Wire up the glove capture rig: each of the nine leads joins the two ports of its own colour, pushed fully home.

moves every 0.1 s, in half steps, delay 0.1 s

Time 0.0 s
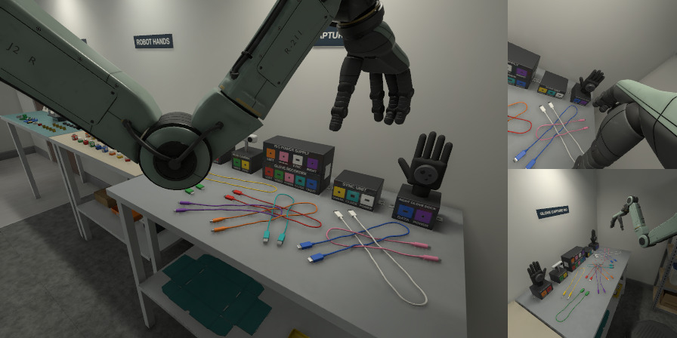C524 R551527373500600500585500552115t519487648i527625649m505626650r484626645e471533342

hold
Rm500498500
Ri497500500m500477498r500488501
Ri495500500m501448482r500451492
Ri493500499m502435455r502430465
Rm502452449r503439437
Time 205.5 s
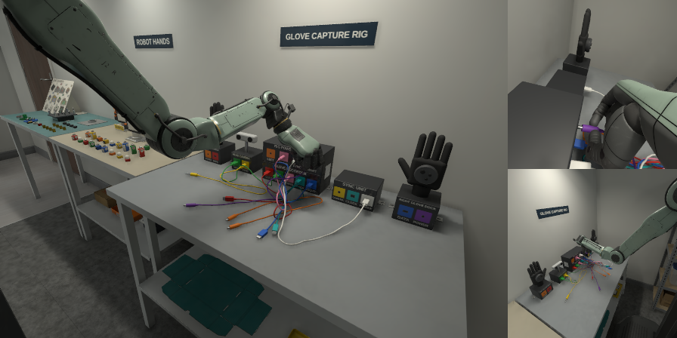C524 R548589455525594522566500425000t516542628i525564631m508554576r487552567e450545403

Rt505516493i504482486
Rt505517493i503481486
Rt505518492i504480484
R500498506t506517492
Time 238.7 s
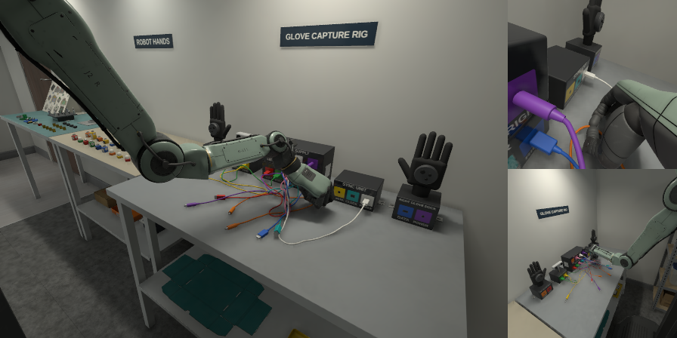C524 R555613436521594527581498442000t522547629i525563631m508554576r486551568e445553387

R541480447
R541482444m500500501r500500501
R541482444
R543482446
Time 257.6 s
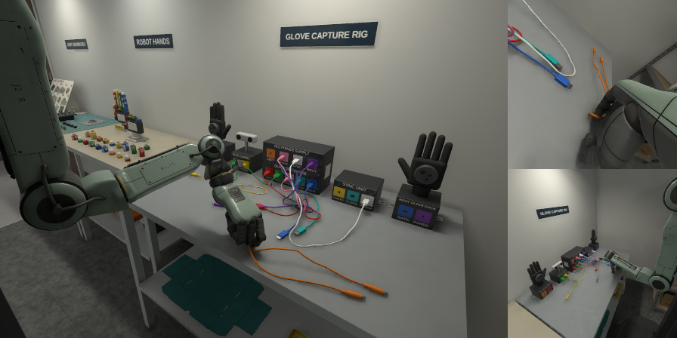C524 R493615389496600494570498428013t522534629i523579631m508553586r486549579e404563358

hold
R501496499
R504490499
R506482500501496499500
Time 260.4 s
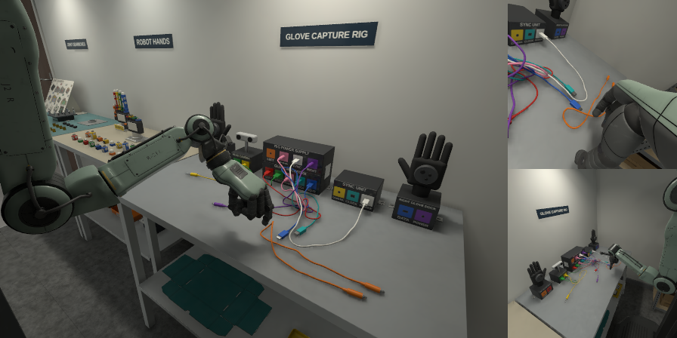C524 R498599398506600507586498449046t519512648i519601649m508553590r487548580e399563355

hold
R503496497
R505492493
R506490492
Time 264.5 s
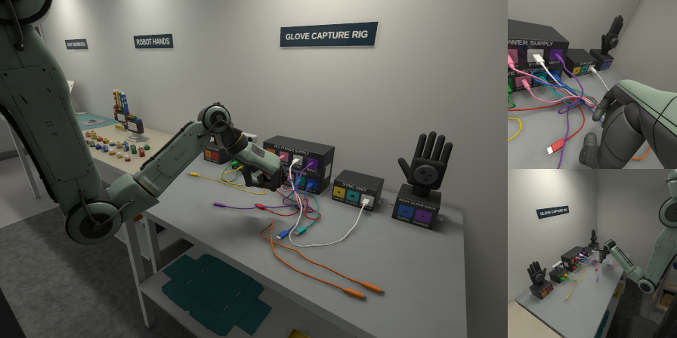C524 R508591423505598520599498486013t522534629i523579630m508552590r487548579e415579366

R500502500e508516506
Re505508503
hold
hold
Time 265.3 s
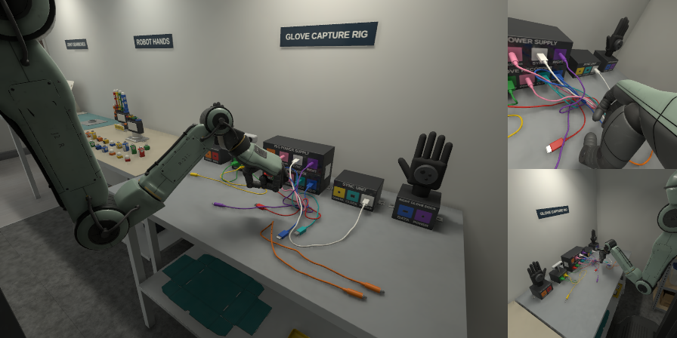C524 R510592422503598520600499495013t522534629i523579630m508552590r487548579e417583367

R538514485498436504500
R536514484497434503500
R538510482499434501500
R539510484499434501500
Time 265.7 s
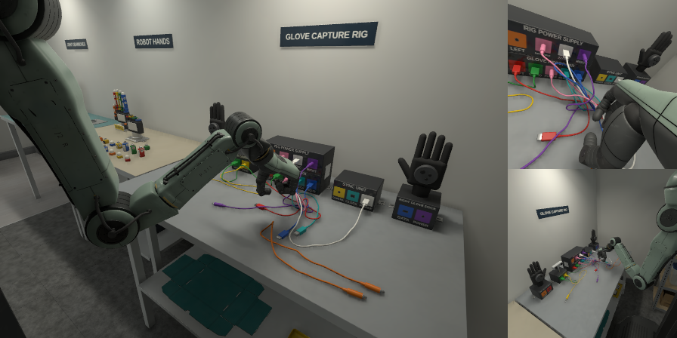C524 R517595419491598517591502540013t522534629i523579630m508552590r487548579e426581368

R539510484499432501500
R539512484499428501500
R542512484496424501500
R542512484496426501500
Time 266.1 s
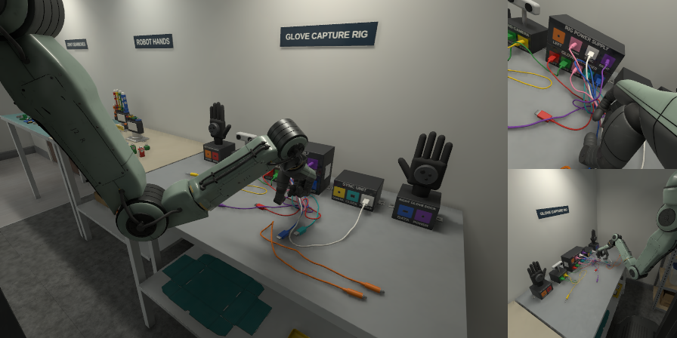C524 R525598415482598509558503581013t522534629i523579630m508552590r487548579e444576368

R538512485497430500500
R536514486496432498500
R533518486496436498500
R530520489497442497500
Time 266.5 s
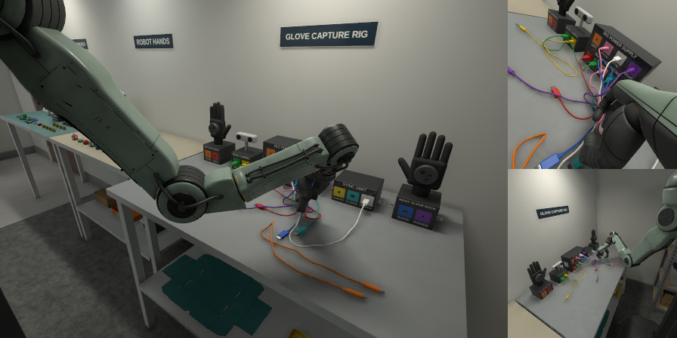C524 R534601411481598495507506600013t522534629i523579630m508552590r487548579e465565370

R528522489497446497500
R526526490497450497500
R522528491499458499500
R513522494499474499500
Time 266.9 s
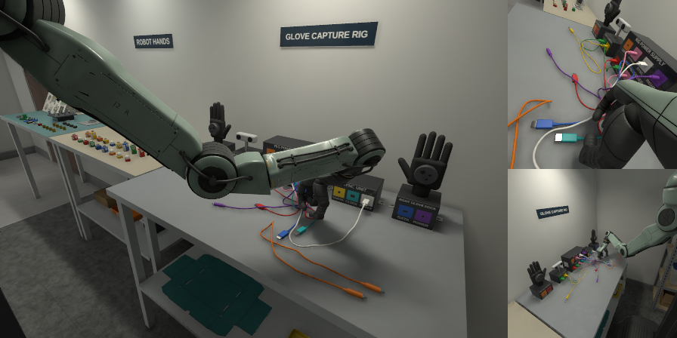C524 R540606408486598487465508593013t522534629i523579630m508552590r487548579e479553374

R506516497499488499500
hold
hold
hold
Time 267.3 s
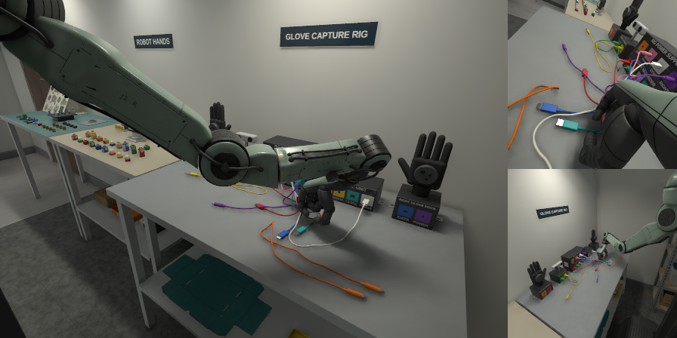C524 R542609407488598484453508588013t522534629i523579630m508552590r487548579e484548375

R493504495501496504500
R486508491502492509500
R481512485502490514500
R478514482503488519500
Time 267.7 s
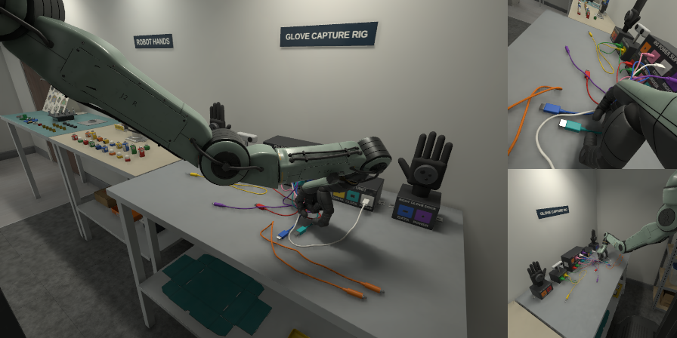C524 R540610406486598485451506587013t522534629i523579630m508552590r487548579e484548375

R481516485503490516500
R485518489501492510500
R490518492500496506500
R495516497
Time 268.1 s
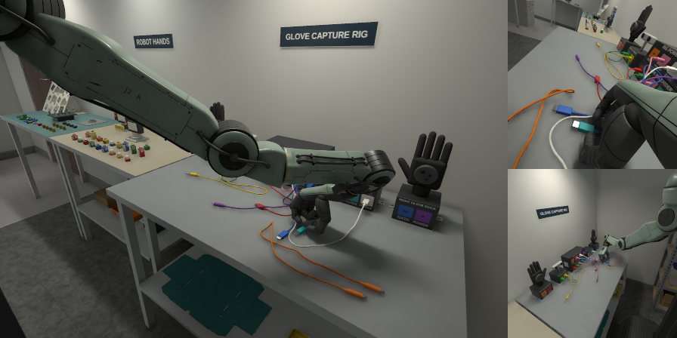C524 R536614403476596485444499583013t522534629i523579630m508552590r487548579e488542375

R497514497
R499510499
hold
hold
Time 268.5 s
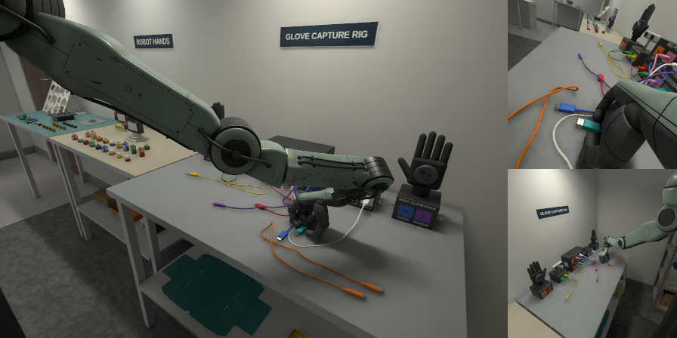C524 R535617402475596485443498582013t522534629i523579630m508552590r487548579e489541375

Rt500501500i500499500
Rt500505500i500496500
hold
Ri501495500
Ri500501500
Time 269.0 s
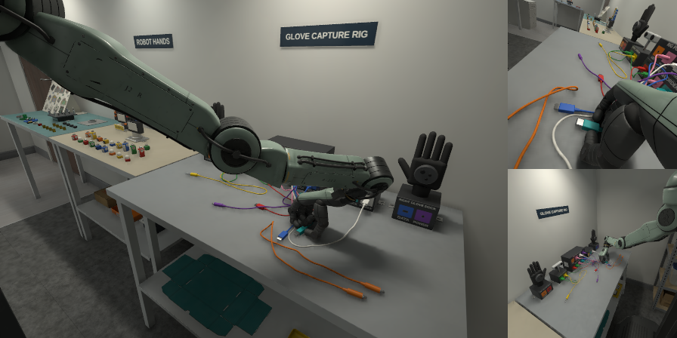C524 R535617403475596485443498582008t522538629i523578631m508552590r487548579e489541375

Ri500501500m500501500
Rt500501500
Rt500502500
hold
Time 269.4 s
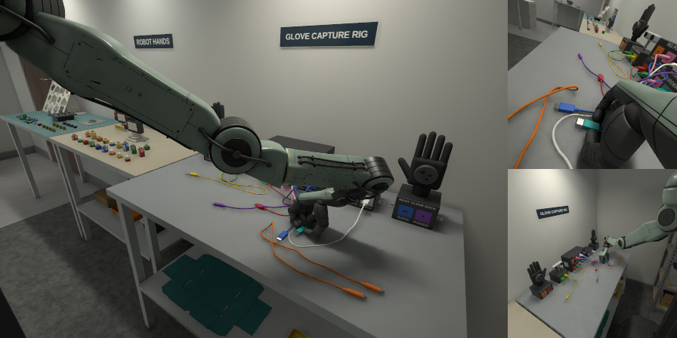C524 R535617402475596485443498582007t522539629i523578630m508553590r487548579e489541375

Rt500502500
Rt500502500
hold
hold
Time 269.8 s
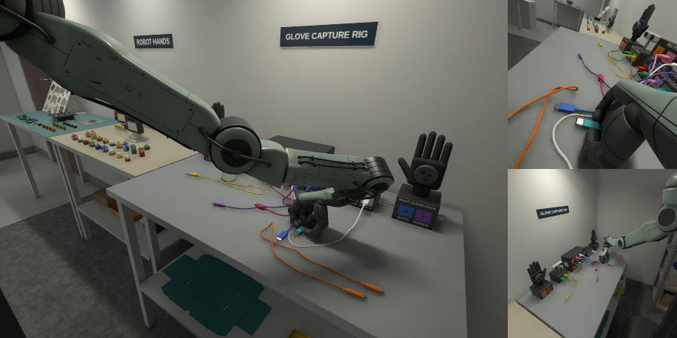C524 R535617402475596485443498582005t523541629i523578630m508553590r487548579e489541375

Rt500502500
hold
hold
Rt500502500
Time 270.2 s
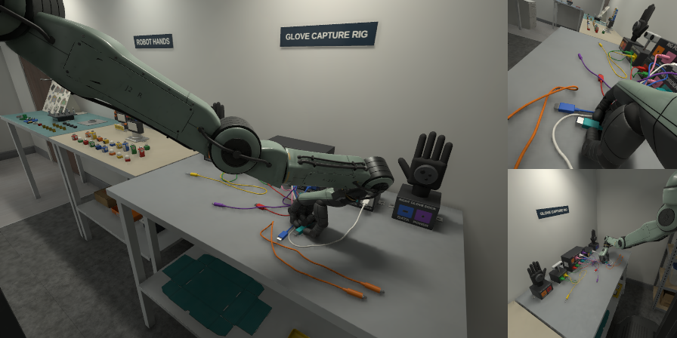C524 R535617402475596485443498582004t523543629i523578630m508553590r487548579e489541375

hold
hold
Rt500502500
hold
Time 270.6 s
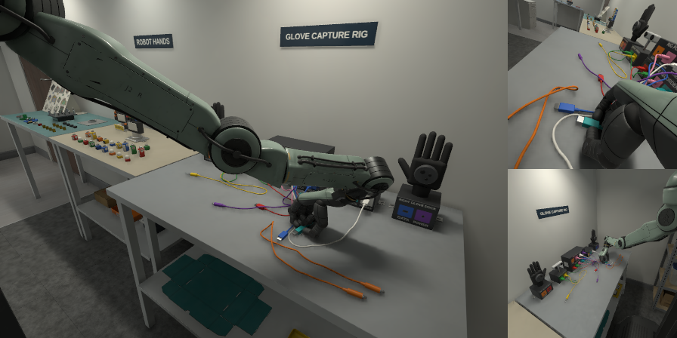C524 R535617402475596485443498582002t523545629i523578630m508553590r487548579e489541375

hold
Rt500502500
hold
Rt500500498i500498499
Rt500505496i501493497m500500497r500500497
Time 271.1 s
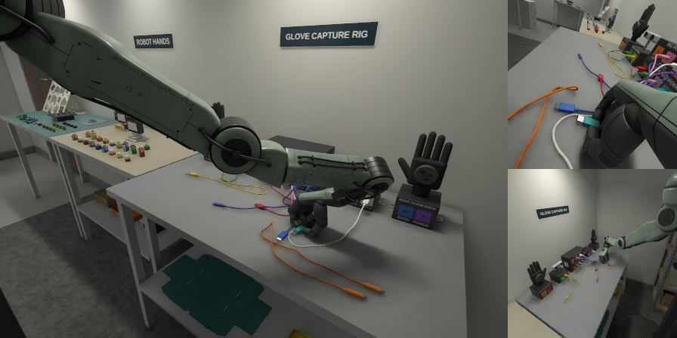C524 R535617402475596485443498582000t523546629i523579630m508553590r487548579e489541375

Rt501509494i502488495m500499496r500500496
Rt501510494i502488495
Rm500500496r500500497
Rm500500496r500500497
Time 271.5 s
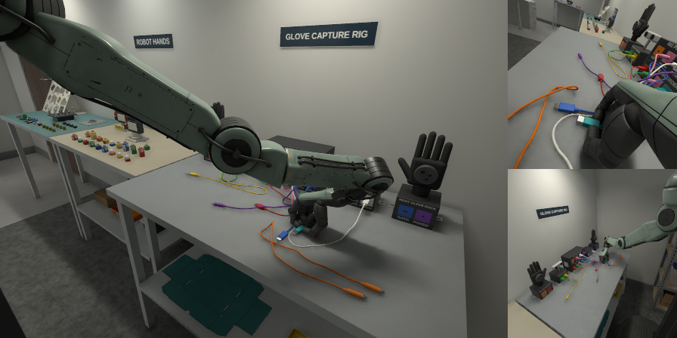C524 R535617403475596485443498582000t523547627i524576629m508552586r487548576e489541375

Rm500500496r500500497
Rm500500496r500501497
Rm500500496r500501497
Rt502513493i503486494m500500496r500501497
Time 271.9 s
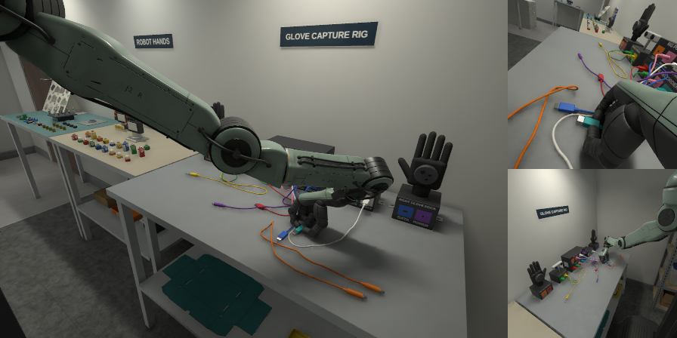C524 R535617402475596485444498582000t523547627i524576629m508552581r487549572e489541375

R500494500t503520488i504479490m500501497r500501497
R501486501499502501500t503522486i504478488m500501498
R507472505498508504500i504477488m500501498r500501498
R512460508497518505500t504523486i504477487m500501499r500502499
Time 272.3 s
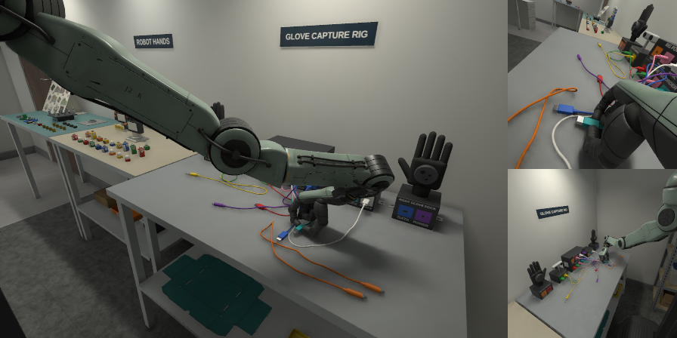C524 R535615403474595485445498583000t523547628i526576630m508553577r486550569e489542375

R519452510498534504500
R523448511499548501500t505523485
R525450513501558499500
R526456514502564496500
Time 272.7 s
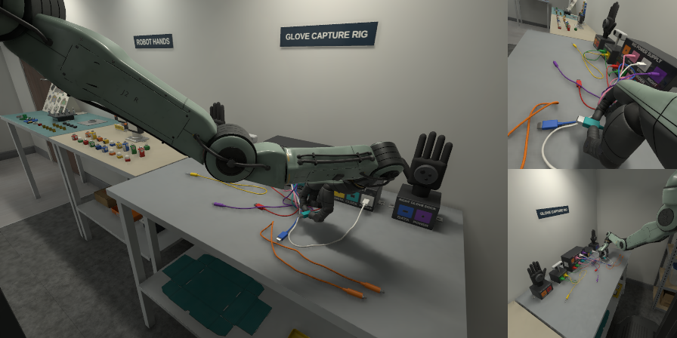C524 R540604405469595492471499596000t522547628i523576630m508554576r486552568e487544372

R529462514502568496500
R532468514503576497500
R534478517503584497500
R536488519503586497500
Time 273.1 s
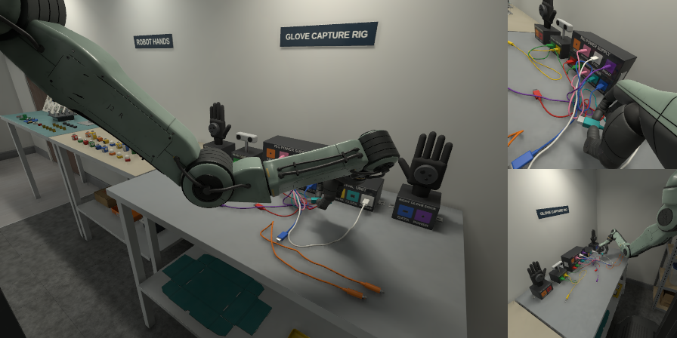C524 R547596409472595509525498597000t522547628i523576630m508554576r486552568e477556367

R534496520503584497500
R533500519502582496500
R530502519500580497500
R530502519500576497500
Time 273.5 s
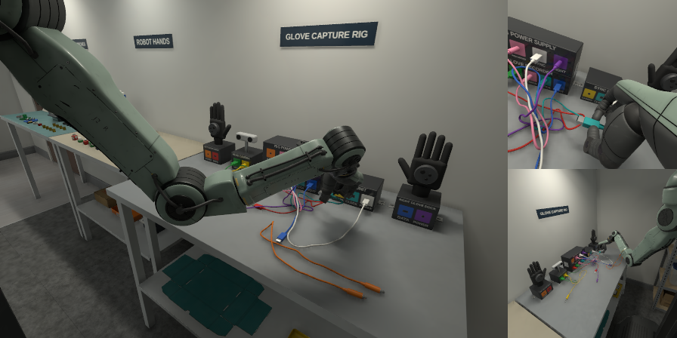C524 R555595414484596525578497563000t522547628i523576630m508554576r486552568e463567367

R529502517500570497500
R526504517500568497500
R526510517499564496500
R525512518499562496500
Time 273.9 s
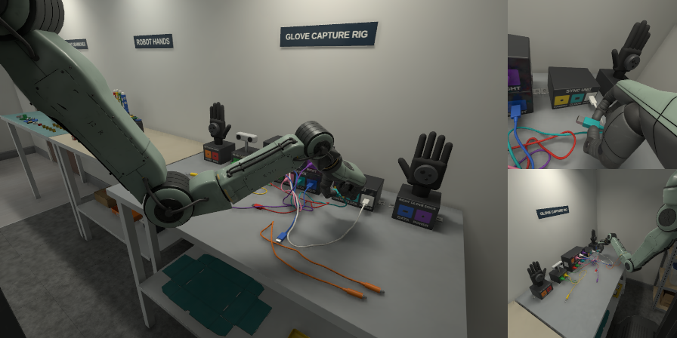C524 R562596418500595530599496514000t522547628i523576630m508554576r486552568e454571372

R525514518497562497500
R525520518497560497500
R525524518499560499500
R526530520497558500500
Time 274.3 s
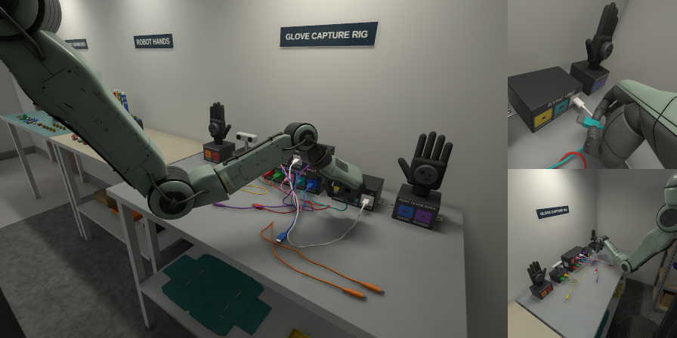C524 R568599422514595527595495469000t522547628i523576630m508554576r486552568e453571379

R527534524496554498500
R524532524497540497500
R517528519499524499500
R511522512
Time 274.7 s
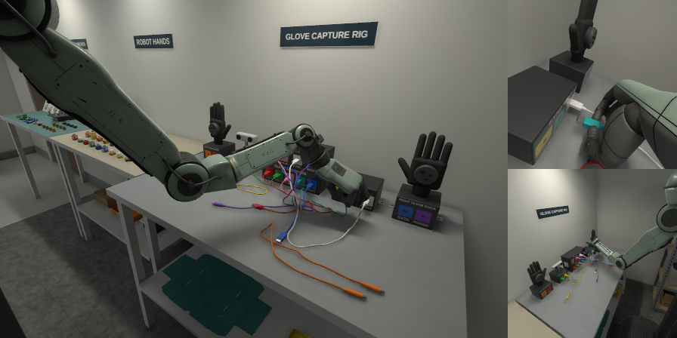C524 R574606426523595520578494438000t522547628i523576630m508554576r486552568e458566389

R505514509
R501508504
hold
R500500500
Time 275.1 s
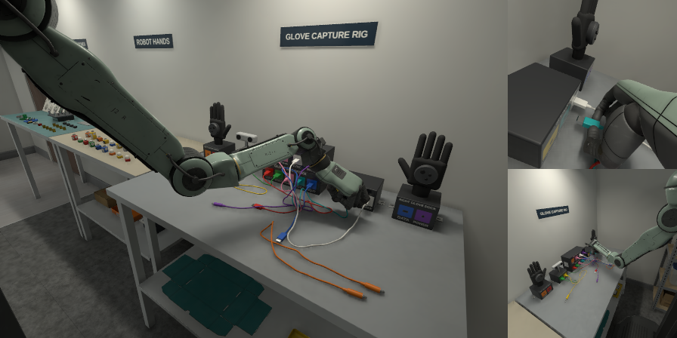C524 R575609428523595519577494436000t522547628i523576630m508554576r486552568e461563391

hold
R500500500500502500500
R503500506
R505500512501500499500
R508500517504500496500
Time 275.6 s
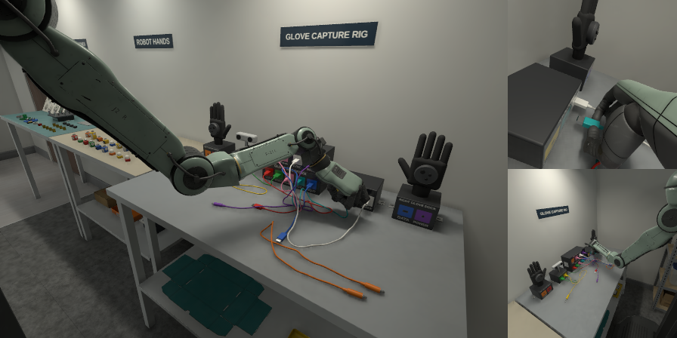C524 R575609428524595519576494436000t522547628i523576630m508554576r486552568e461563391

R509500522504500496500
R509500519503500497500
R508500515
R505500509
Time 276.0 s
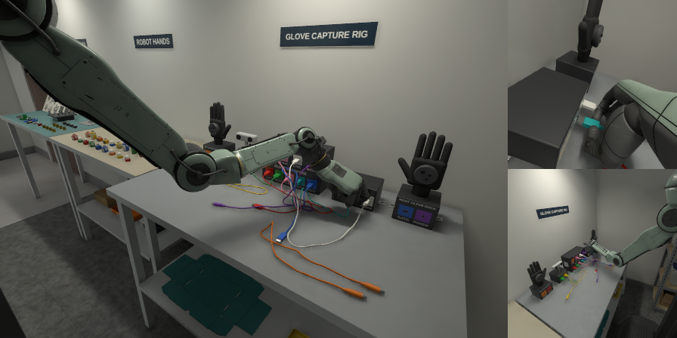C524 R577609432526594521576493436000t522547628i523576630m508554576r486552568e462562393

R504500507
hold
hold
R505500506
R507500510500502500500
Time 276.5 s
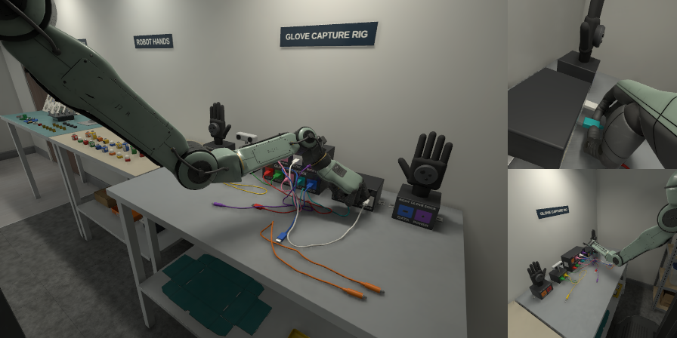C524 R578609433526594521576493435000t521547628i523576630m508554576r486552568e463561394

R509498516500506500500
R512500519501506501500
R513500523501506501500
R512500522500506500500
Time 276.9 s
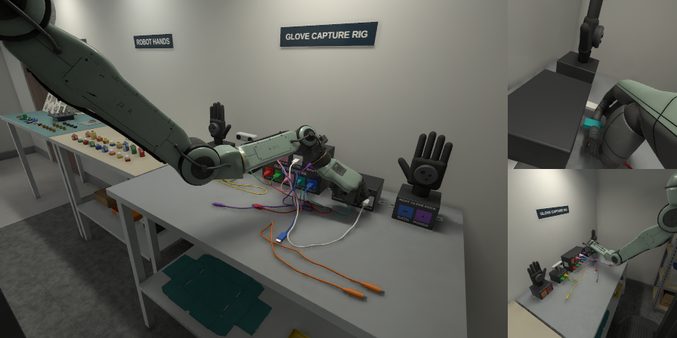C524 R578609435527594520573494432000t520547628i523576631m508554576r486552568e465558396

R512500519500504500500
R510500518500502500500
R508500515
hold
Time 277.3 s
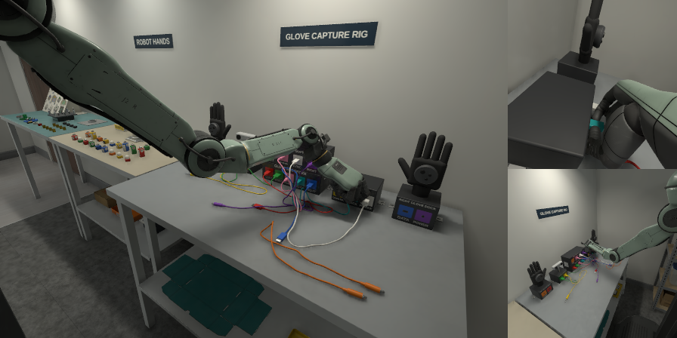C524 R580609437528594518570493429000t519547627i523576631m508554576r486552568e468555399

hold
R504500507t504512494i503487494
R503500506t500501500i500499500
R503500503t500499500i500501500
R501500501
